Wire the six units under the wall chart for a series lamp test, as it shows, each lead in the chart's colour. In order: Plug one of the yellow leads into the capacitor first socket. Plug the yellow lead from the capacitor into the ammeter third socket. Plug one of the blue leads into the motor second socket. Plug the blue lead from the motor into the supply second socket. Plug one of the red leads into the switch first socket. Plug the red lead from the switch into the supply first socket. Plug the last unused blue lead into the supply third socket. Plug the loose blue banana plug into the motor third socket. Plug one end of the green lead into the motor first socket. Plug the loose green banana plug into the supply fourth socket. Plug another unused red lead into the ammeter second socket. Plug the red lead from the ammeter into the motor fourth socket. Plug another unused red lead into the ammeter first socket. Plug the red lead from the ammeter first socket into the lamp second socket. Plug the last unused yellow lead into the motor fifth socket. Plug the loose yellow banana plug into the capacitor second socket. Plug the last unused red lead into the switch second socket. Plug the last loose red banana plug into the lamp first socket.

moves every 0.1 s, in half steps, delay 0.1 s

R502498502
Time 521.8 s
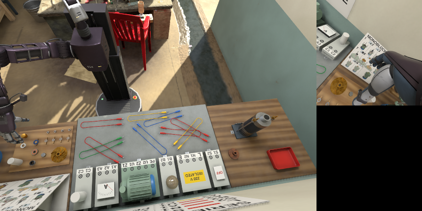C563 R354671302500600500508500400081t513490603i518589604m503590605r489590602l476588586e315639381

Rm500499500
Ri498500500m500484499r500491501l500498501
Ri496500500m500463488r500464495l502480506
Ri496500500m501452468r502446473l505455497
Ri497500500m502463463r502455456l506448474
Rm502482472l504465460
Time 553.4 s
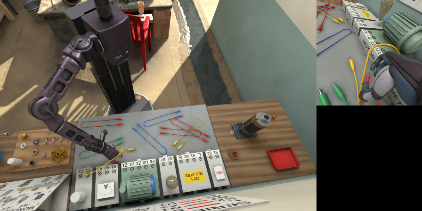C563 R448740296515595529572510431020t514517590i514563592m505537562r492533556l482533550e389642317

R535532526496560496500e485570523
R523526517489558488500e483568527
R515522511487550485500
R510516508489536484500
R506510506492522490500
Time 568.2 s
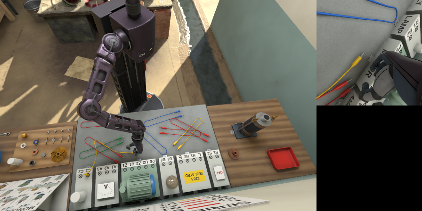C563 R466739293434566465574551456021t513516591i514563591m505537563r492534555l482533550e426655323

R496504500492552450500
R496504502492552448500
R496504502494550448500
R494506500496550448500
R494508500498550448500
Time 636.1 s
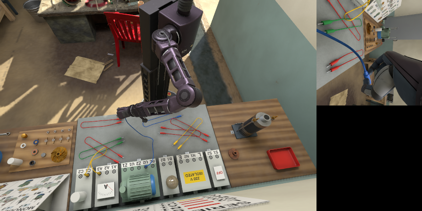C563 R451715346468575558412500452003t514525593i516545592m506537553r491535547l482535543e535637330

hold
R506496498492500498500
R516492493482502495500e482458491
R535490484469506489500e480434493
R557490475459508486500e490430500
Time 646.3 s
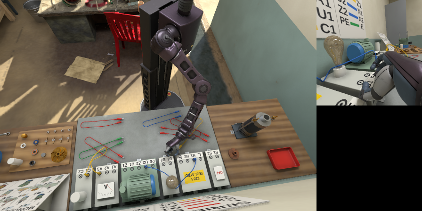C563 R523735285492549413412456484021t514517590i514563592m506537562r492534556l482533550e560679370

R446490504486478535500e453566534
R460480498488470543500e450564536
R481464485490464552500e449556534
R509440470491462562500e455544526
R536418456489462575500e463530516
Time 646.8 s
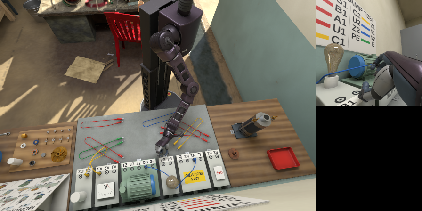C563 R513729283498537407441425471021t514517590i514563592m506537562r492534556l482533550e548693379

R560406453488464583500e468522509
R580402460484466589500e470520509
R597402472478468591500e470520509
R605410485472466589500e464520508
R602430495473460577500e446524500
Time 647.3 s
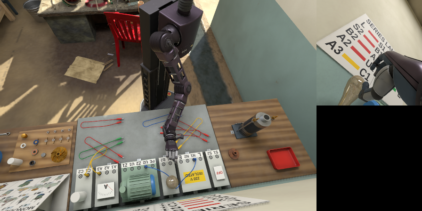C563 R532705272504524403519405477021t514517590i514563592m506537562r492534556l482533550e540699381

R570468501488450553500e409532488
R528512503513440527500e373534478
R494550508538440510500e353524470
R475572517558448505500e347508471
R465586528568456509500e347490473
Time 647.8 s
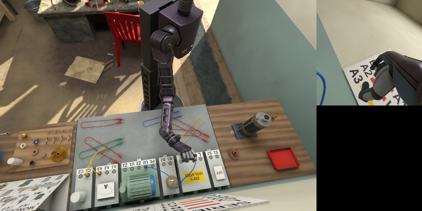C563 R544706274539536416556418491021t514517590i514563592m506537562r492534556l482533550e510705377

R478590539573458517500e358474466
R534564545553454528500e406464452
R620510545513444531500e475464437
R686458548473434529500e533468426
R709428555451430526500e561466425
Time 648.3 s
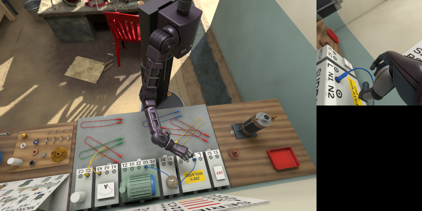C563 R556720285553573457578438491021t514517590i514563591m506537562r492534556l482533550e493698364

R697418565441430525500e567460427
R673420572435430525500e567454429
R646428580433432523500e563448433
R626436581431434523500e559442439
R604446578429436523500e554436444
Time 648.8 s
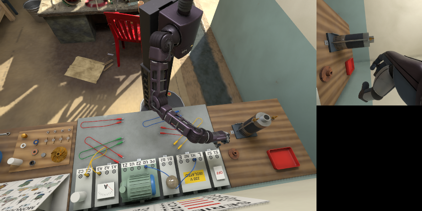C563 R601703303563563456572473564021t514517590i514563591m506537562r492534556l482533550e509686347

R581458568429438525500e548434448
R561468559429440527500e544430452
R542478548431444527500e536430456
R528488537433448527500e530428461
R511496522435452529500e525428467
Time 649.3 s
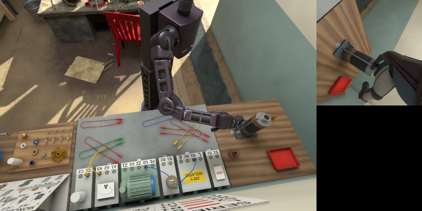C563 R617696317573552455528537589021t514517590i514563591m506537562r492534556l482533550e519668335

R496500508437454531500e519426471
R484502495439458533500e515426473
R473504481443462535500e509430478
R465502472445466534500e505434482
R458500462448468536500e503430484
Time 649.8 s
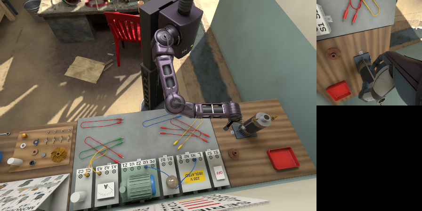C563 R614696316576549456481580557021t514517590i514563591m506537562r492534556l482533550e522650328

R452498454452472536500e499436488
R448494448456476536500e494438490
R444490446460478536500e494442492
R444490450462478538500e496444496
R449496468464472538500e500454498
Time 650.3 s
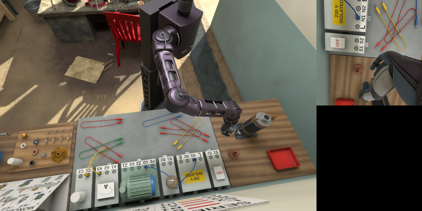C563 R601695302570553453446583513021t514517590i514563591m506537562r492534556l482533550e521634326

R462508496466462542500
R473524523470452547500
R484534547472442551500
R487542563476436553500
R487544569478436553500
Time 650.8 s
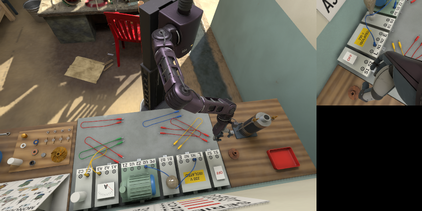C563 R593701306564568464423553464021t514517590i514563591m506537562r492534556l482533550e526630327

R483540567482438549500
R481534559484444545500
R478528551486450539500
R480524543488456535500
R482518535489464529500
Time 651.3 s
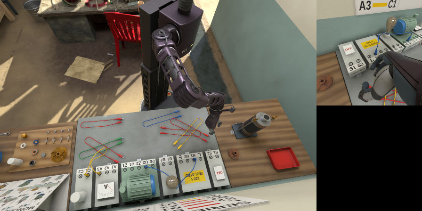C563 R587711321546587481440515422021t514517590i514563591m506537562r492534556l482533550e533631329

R483514527491472522500
R487510521495478518500
R491506514497484514500e541458518
R494502508498490508500e539458518
hold
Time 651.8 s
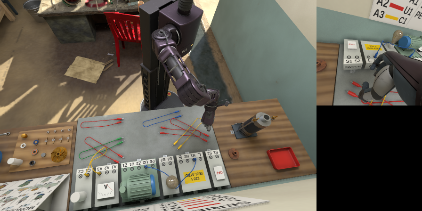C563 R583714326534593484457501410021t514517590i514563591m506537562r492534556l482533550e540626332

hold
R498498502
hold
hold
hold
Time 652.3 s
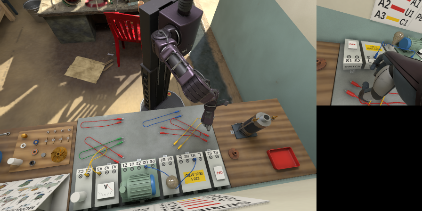C563 R583714326534593485457501410021t514517590i514563591m506537562r492534556l482533550e540625332

hold
R500500502
hold
R500500502498500500500
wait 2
R502510504
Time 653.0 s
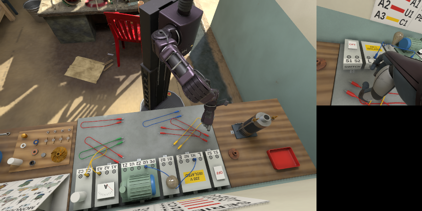C563 R583714326534593484457500410021t514517590i514563591m506537562r492534556l482533550e540626332

R500524504
R500546504
R500566504
R502588502
R500598502
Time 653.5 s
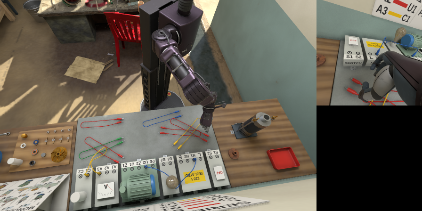C563 R583726326534593484457500410021t514517590i514563591m506537562r492534556l482533550e543637334

R500592504
R500578504
R500556504
R498536502
R498516502
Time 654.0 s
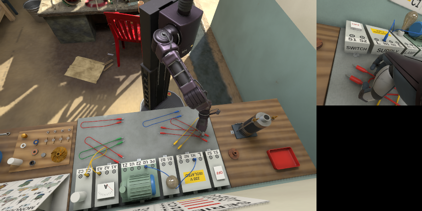C563 R583746326534593484457500410021t514517590i514563591m506537562r492534556l482533550e545652338

hold
hold
R512508497502502500500t500505500i501495500e494516502
R520518493502502502500e492530506
R522528491i500495500e497536512
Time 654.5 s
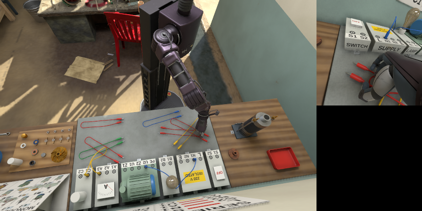C563 R584749326534593484457501410018t514518590i514561592m506537562r492534556l482533550e544656339

R522532491500500502500i500495500e503538518
R518530495i500495500e501536518
R510522498t500501500i500495500e499528512
R502514500500500500500t500502500i500495500e496516506
R500506502t501504500i501495500
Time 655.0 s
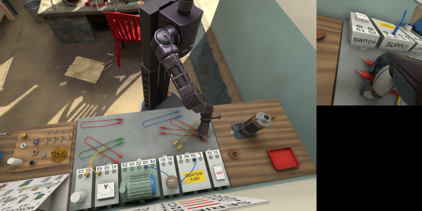C563 R588756324532593485457500410010t514522590i515553592m506537562r492534556l482533550e544664342

R500502502i501495500
Rt500504500i500495500
Rt500503500i501495500
Rt500503499i501496498
Rt501514493i503487491m500500498r500500498l501501499
